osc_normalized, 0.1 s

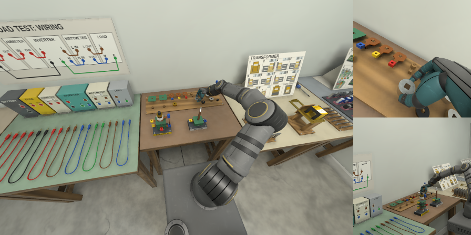R 589 -104 45, 0 39 -92, 100 0 0, 15, tips 13 20 104, 13 58 105, 5 37 54. Base. Head -10 52. Camera 14 145 613, 61 -11 -79, -17 -99 0

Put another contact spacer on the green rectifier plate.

[-0.107, 0.019, 0.102, -0.001, -0.003, 0.039, 0.99, 0.000, 0.000, 0.000, 0.000, 0.000, 0.000, 0.000, 0.000, 0.000, 0.000, 0.000, 0.000, 0.000, 0.000]
